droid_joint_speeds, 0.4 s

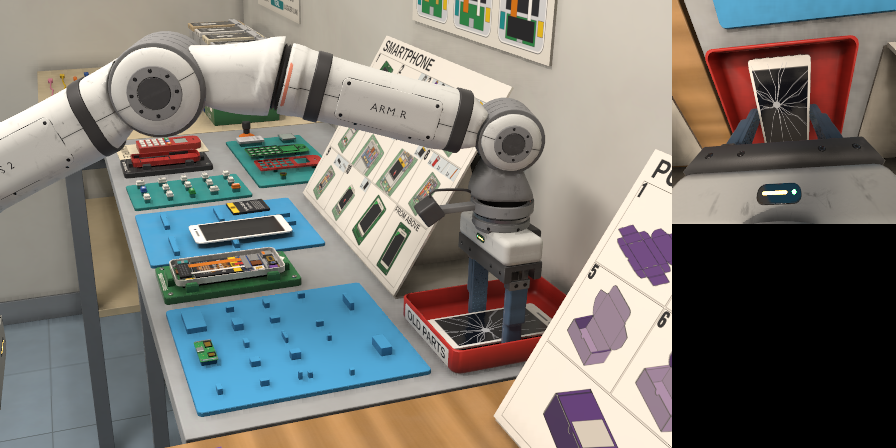R joints 17 56 49 0 75 -18, 748 -214 20, 0 -1 -100, -2 100 -1, 72. Torso joints 340. Base. Camera 309 -1012 492, 27 89 -37, 96 -30 0

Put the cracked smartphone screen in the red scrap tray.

[0.00, 0.00, 0.02, 0.00, -0.02, 0.00, 0.41, 0.000, 0.000, 0.000, 0.000]
